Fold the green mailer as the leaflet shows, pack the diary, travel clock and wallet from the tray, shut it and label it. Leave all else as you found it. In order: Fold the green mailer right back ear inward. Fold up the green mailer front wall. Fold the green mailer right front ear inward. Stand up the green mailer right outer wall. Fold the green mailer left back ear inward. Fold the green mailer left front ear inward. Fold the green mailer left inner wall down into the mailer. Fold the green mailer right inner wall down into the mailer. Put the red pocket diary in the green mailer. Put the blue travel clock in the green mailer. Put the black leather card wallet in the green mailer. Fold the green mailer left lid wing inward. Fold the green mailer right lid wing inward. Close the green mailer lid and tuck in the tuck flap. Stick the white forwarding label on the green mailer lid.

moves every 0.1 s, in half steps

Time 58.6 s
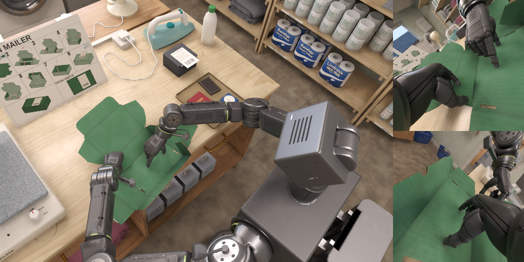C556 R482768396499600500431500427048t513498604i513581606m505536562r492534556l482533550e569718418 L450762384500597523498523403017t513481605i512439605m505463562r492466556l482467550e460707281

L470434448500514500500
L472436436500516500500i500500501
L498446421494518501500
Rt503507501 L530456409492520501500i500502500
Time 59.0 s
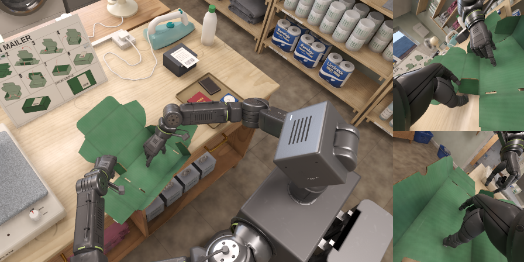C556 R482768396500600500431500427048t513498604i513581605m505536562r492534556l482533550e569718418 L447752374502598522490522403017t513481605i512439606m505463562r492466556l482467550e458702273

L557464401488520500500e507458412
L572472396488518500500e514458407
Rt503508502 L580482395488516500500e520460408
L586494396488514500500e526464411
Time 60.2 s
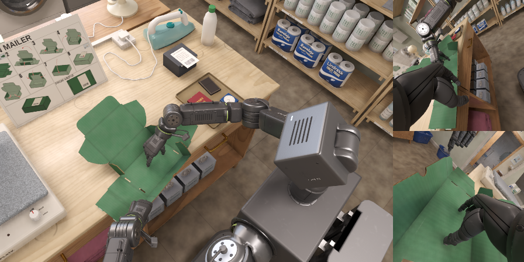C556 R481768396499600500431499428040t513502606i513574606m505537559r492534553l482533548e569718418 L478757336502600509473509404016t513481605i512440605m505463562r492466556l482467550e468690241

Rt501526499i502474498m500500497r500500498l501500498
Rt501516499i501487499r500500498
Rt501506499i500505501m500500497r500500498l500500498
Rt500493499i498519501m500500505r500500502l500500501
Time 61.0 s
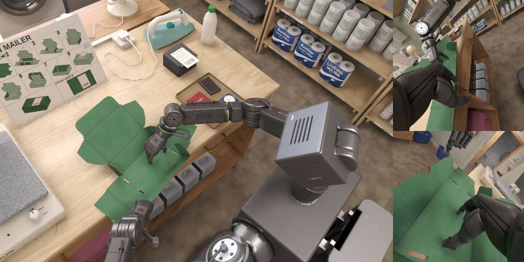C556 R482768397499600500431499428049t513493603i513573606m505537562r492533554l482532549e570718418 L479757336502600509473509404016t513481605i512440605m505463562r492466556l482467550e468690241

Rt500501500i500535492
Rt500506501i501519492r500501501
Rt500510502i500492503l500501501 L498506504
Rt499513503i500483507 L487520521
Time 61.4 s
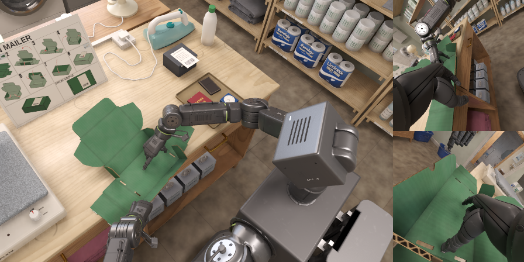C556 R482769396501600502431502428064t513489603i513595601m505536562r492534556l482533550e569718418 L478758336502600509473509404016t513481605i512440605m505463562r492466556l482467550e468690241

Rt500514502i500483506 L475530537498502500500
Rt500515503i500486504 L462524547498506500500
Rt500516502i501485503 L457506553500510500500
Rt500517502i501485503 L462486560500516500500i500499500
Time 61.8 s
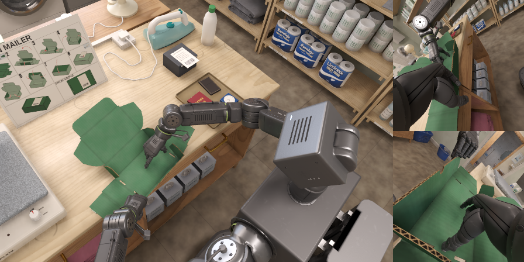C556 R482769396500600501431501428059t513491603i512588603m505536562r492534556l482533550e569718418 L473761343503600508470509405016t513481605i513441605m505463562r492466556l482467550e465695248

Rt500519502i501484503 L473472565500520500500
Rt500519502i501484503 L495470572500522500500
Rt500520502i501483503 L515476572500524502500
Rt500520502i502483503 L535490569502524502500i499498500
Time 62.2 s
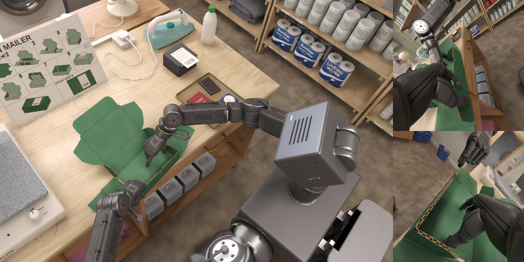C556 R481768396499600500431500428048t512498604i511581605m505536562r492534556l482533550e569718418 L472757354504600508458509409015t513481605i513442605m505463562r492466556l482467550e461698257

Rt500517501 L551504559502524500500
Rt500515501 L563520544500524500500i499497501e491522555
L565528531500522500500i499497501
Rt500512501i503489501 L546522516
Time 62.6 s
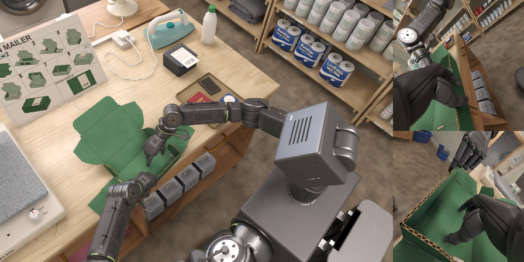C556 R481768396499600500431500428041t513503605i512577606m505536562r492534556l482533550e569718418 L481760361505600508447509416017t513481605i512439606m505463562r492466556l482467550e459701267

Rt500510501i503491501
Rt500507500
Rt500505500i502495500 Li500500499
Rt499503500i501496500 L502502502i500501499
Rt499501500i501498500 L494494499500498500500
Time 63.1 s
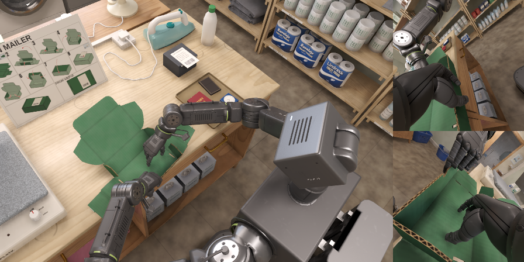C556 R481768396499600500431500428037t513506605i513575606m505536562r492534556l482533550e569718418 L483761361505600508446509417016t513481605i512440605m505464562r492466556l482467550e459702268

Rt499500500i501499500 L475470487500490500500
Rt499498500i501500500 L452446470500482500500t500504500i500496500
Rt499497500i501501500 L433436445500482498500t500510500i500489500
Rt499495500i501502500 L422440429504490499500t500515500i500482500
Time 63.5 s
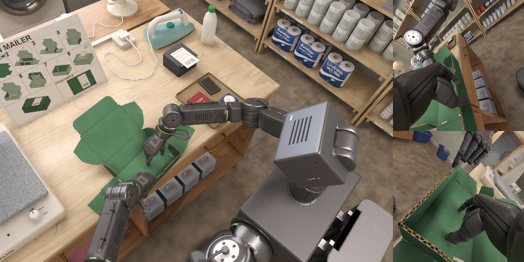C556 R481768396500600500431500428038t513505605i513575606m505536562r492534556l482533550e569718418 L477754357504600508451509413022t513484605i513436605m505463562r492466556l482467550e460698262

Rt499494500i501503500 L415456421506504499500t500517499i500477498
Rt499493500i501505501 L417470423511514506500t500518499i500481498
Rt499491499i501506500 L437490429512520516500t500516498
Rt499491499i500507499 L460502436517520528500
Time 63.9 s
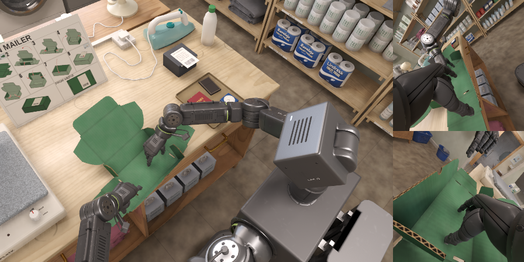C556 R482768396499600500431499428043t512500605i513576607m505536562r492534556l482533550e570719418 L464749345502599513448513416055t513505604i513411603m505463562r492466556l482467550e463693250

Rt500495499i500507498 L479514441517518539500
Ri500506499 L489518442519518543500
L495522445516518544500
Ri500507499 L495524447516518544500
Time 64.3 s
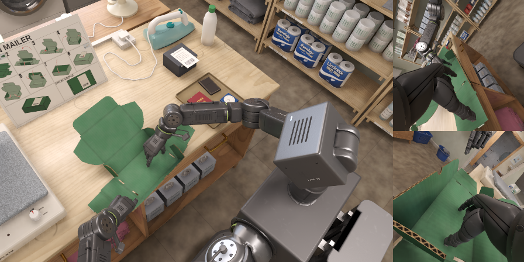C556 R481768396499600500431499428048t511498604i513581606m505536562r492534556l482533550e569719418 L461751336483596524437508423060t513510603i513411603m505463562r492466556l482467550e468689241

Ri500504499 L495524447518516545500
Rt501497500 L497522447518516547500
Rt502497500 L497522447518516547500
Ri499501499 L496522451517516542500
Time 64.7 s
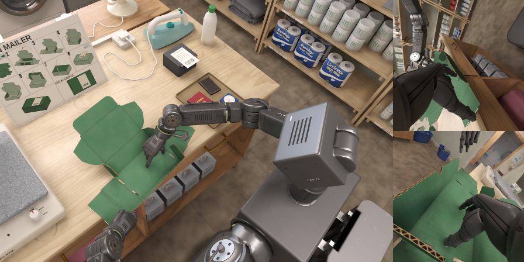C556 R481768396500600501431500428049t512498605i513583605m505536562r492534556l482533550e569718418 L459754327463586536430499429060t513510603i513411603m505463562r492466556l482467550e473683233

Rt502497499 L498516467
Ri499500499 L498508482506506515500
Rt503497499i499499500 L501502496501502506500
hold
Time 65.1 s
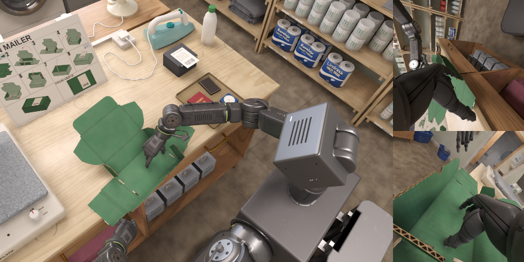C556 R481768396500600501431501427050t512498604i513584604m505536562r492534556l482533550e569718418 L458756323454578542427494432060t513510603i513411603m505463562r492466556l482467550e476681230

Ri499498501
Ri499497501
Rt503498500
Ri499496501
Rt504498500
Ri499495500
hold
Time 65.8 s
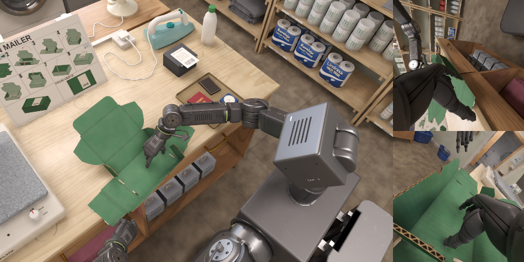C556 R481768396500600501431500427050t512497604i513583605m505536562r492534556l482533550e569718418 L458756323454578542427493432060t513510603i513411603m505463562r492466556l482467550e476681230

hold
Ri499494501
hold
Rt505499501i499493502
Rt505500501
Ri499492502
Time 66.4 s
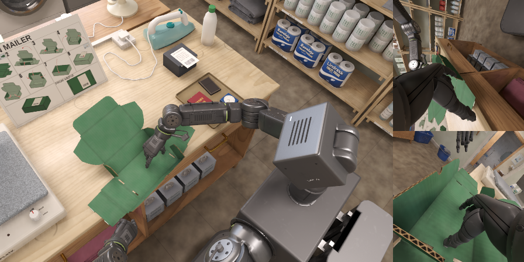C556 R481768396500600501432500427049t512497605i513582605m505536562r492534556l482533550e569718418 L458756323454578542427493432060t513510603i513411603m505463562r492466556l482467550e476681230

hold
hold
hold
Rt506500500i499491501
hold
Rt505501500
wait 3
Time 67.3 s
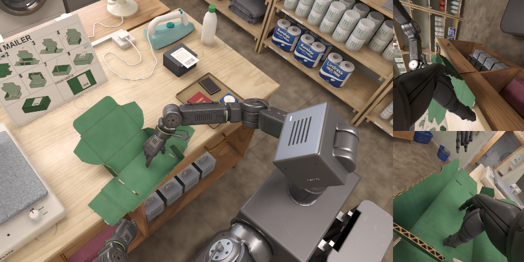C556 R481768396499600500431500427048t512497604i512581605m505536562r492534556l482533550e569718418 L458756323454578542427493432060t513510603i513411603m505463562r492466556l482467550e476681230

Ri500492500
Rt504501500
Rt504502500
hold
Ri500492501
Ri500492502
Rt504503501
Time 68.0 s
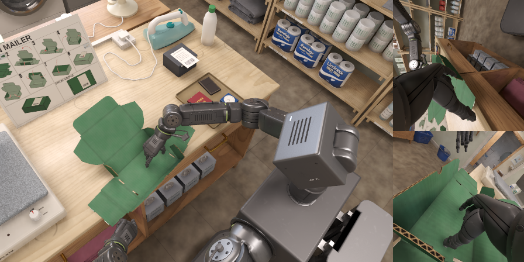C556 R481768396499600500431500427049t512497604i512581605m505536562r492534556l482533550e569718418 L458756323454578542427493432060t513510603i513411603m505463562r492466556l482467550e476681230

Rt504504501i501492502
hold
hold
Rt504504501
Rt504505501
hold
hold
Ri501491501
Rt504506501
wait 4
Rt504507501
hold
hold
hold
Rt504508501
Ri501490501
hold
hold
hold
Rt504509501
hold
L502500502
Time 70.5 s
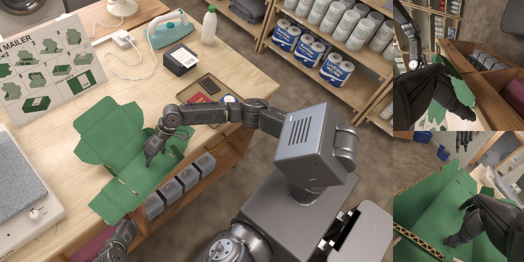C556 R481768396499600500431500427048t512498604i512581605m505536562r492534556l482533550e569718418 L458756323454578542427493432060t513510603i513411603m505463562r492466556l482467550e476681230

L508514519497500496500
Rt504509502 L515530540491502489500
Ri502489502 L519540557490502485500
Rt504510502 L518540565490502487500
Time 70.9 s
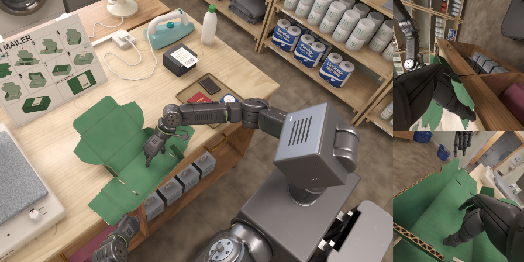C556 R481768396499600501431500427048t513498605i513581605m505536562r492534556l482533550e569718418 L460761329459582539426495433060t513510603i513411603m505463562r492466556l482467550e473685234

Ri501489501 L506524559492500487500
Ri501489501 L490506549492496487500
L473488541492494487500e477516537
L463482540492494487500
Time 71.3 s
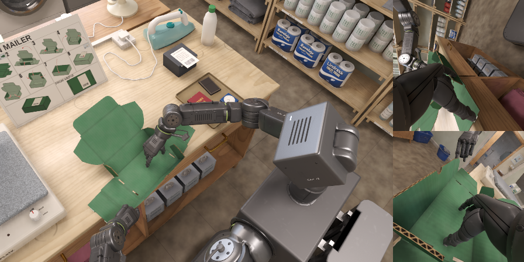C556 R481768396499600501431500428047t513498605i513580605m505536562r492534556l482533550e569718418 L459762336465587535426497432060t513510603i513411603m505463562r492466556l482467550e468692241

Rt504509500 L464478546492494485500
L469480552490492481500
L478484544492494483500i499501500
hold
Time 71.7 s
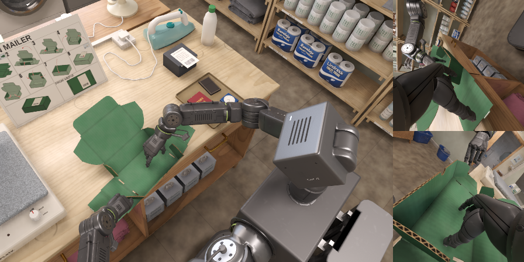C556 R481768396499600500431500427047t513498604i513580605m505536562r492534556l482533550e569718418 L454760343472591529428501430060t513510603i514412604m505463562r492466556l482467550e465694248

hold
Ri500490501 L501498504498498500500
hold
L502500502
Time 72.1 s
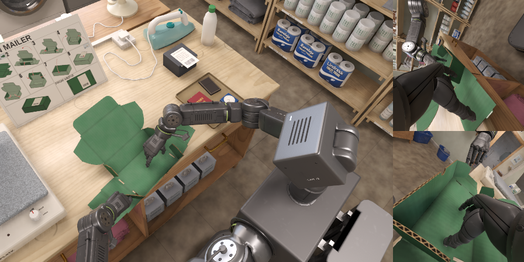C556 R481768396499600500431500427048t512498604i513580605m505536562r492534556l482533550e569719418 L454759344473592528429500430060t513510603i513412604m505463562r492466556l482467550e464695249

Li499501500
Li499502500
Li499503501
Li499503501
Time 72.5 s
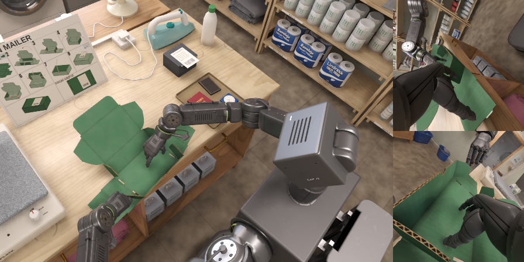C556 R481768396499600500431500427047t512498604i513580605m505536562r492534556l482533550e569719418 L454759344473592528429500430058t513510603i513415604m505463562r492466556l482467550e464695249

Rt504510502 Li499504501
Ri501491502 Li499504501
hold
Rt504510501 Li500502500
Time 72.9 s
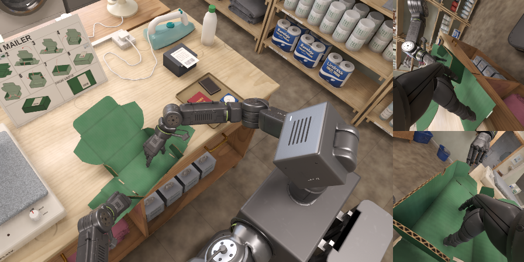C556 R481768396499600500431500427047t513499605i513580606m505536562r492534556l482533550e569718418 L454759344472592528429500430056t513510603i512420606m505463562r492466556l482467550e464695249

Li500501500
Ri500491501
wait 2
Ri500491500 Li501500500
hold
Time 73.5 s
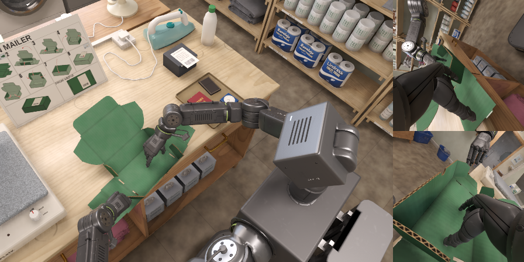C556 R481768396499600500431500427047t512498605i512580605m505536562r492534556l482533550e569718418 L454759344472592528429500429055t513511603i513421606m505463562r492466556l482467550e464695249

Ri501492500
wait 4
Ri500491502 Li499500500
hold
hold
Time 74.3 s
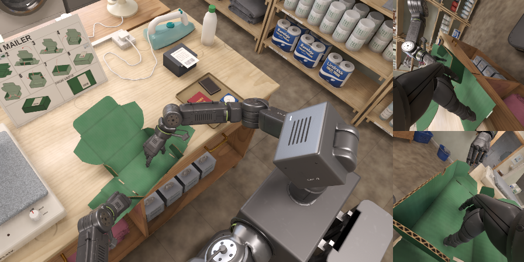C556 R481768396499600501431500427047t512499605i513580605m505536562r492534556l482533550e569718418 L454759344472592528429500430055t513511603i513422606m505463562r492466556l482467550e464695249

hold
Rt504509500
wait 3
Rt504509501
hold
hold
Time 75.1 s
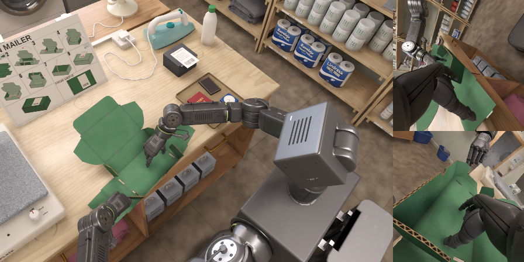C556 R481768396499600500431499427047t512498604i512581606m505536562r492534556l482533550e569719418 L454759344472592528429500430055t513511603i513422606m505463562r492466556l482467550e464695249

L510492519493496489500
Rt504510502i501492501 L519486539488494480500
L532484550483492474500i500499500
L544488550483492474500
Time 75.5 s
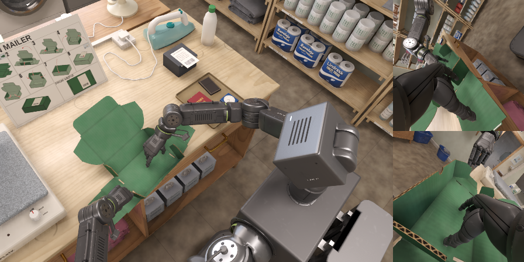C556 R481768396499600500431500427047t513498604i513580606m505536562r492534556l482533550e569718418 L457758349481596522431503427055t513511603i513423606m505463562r492466556l482467550e462696254

L553498541485490478500i500498500
L560506532486490480500i500498500
L564514520488490482500
L561518512490492485500i501497499
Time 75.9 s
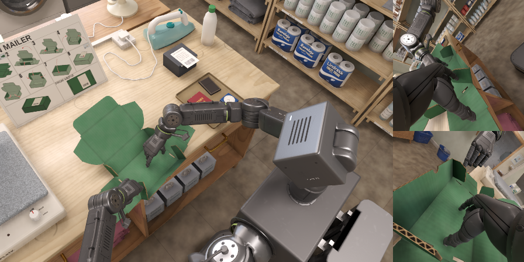C556 R481768396499600500431500427047t513499605i513580606m505536562r492534556l482533550e569718418 L466759353491599514436505423055t513511603i512422606m505463562r492466556l482467550e460698260

Rt504510501 L546516506493494489500
Ri500492500 Li501497499
hold
hold
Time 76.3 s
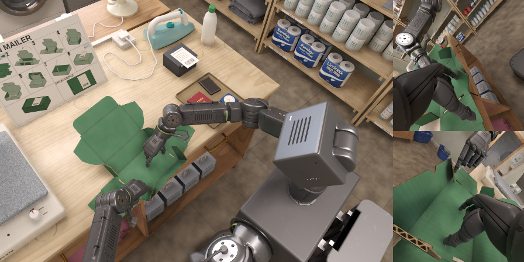C556 R481768396500600501431500427047t513499605i513580605m505536562r492534556l482533550e569718418 L471760353494599511438505422056t513511603i513420605m505463562r492466556l482467550e460700261

hold
L498496500500502500500
Ri500494501 L476478495503504506500i501500500
L453456488508508513500
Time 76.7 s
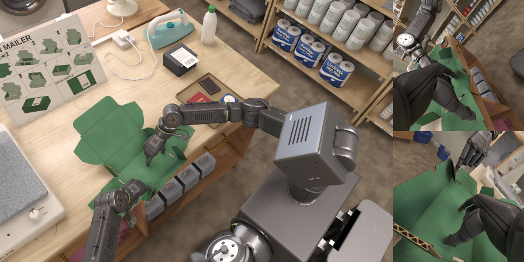C556 R481768396499600500431500427045t513499605i513578605m505536562r492534556l482533550e569718418 L469759353493599512437505423056t513510603i513420605m505463562r492466556l482467550e460699260

Rt504509501i501496502 L441442474510510515500i500501501e502462466
L443440460
Rt504508500i501497501 L449450455497502496500i499493499
L459462456488496482500i500492498
